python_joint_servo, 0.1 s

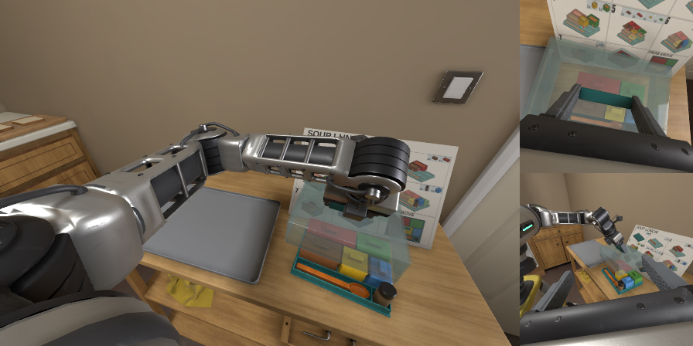R joints -3 46 44 123 -47 87 -51, 303 -267 1146, 26 95 -15, 95 -23 21, 110. L joints 81 27 -79 113 -129 102 90, 481 85 998, 55 12 -83, 22 -98 0, 79. Torso joints 410. Base. Head 37 34. Camera 111 53 1302, 66 50 -56, 60 -80 0
right.servo_j([-0.059, 0.806, 0.760, 2.148, -0.825, 1.522, -0.899])
right.gripper.move(0.110)
left.servo_j([1.411, 0.472, -1.371, 1.971, -2.260, 1.785, 1.576])
left.gripper.move(0.079)
torso.move(0.410)
base.move(0.000, 0.000, 0.000)
head.move(0.647, 0.595)

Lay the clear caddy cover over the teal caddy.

right.servo_j([-0.059, 0.806, 0.761, 2.150, -0.824, 1.521, -0.898])
left.servo_j([1.378, 0.391, -1.412, 1.904, -2.314, 1.758, 1.602])
left.gripper.move(0.062)
head.move(0.645, 0.595)
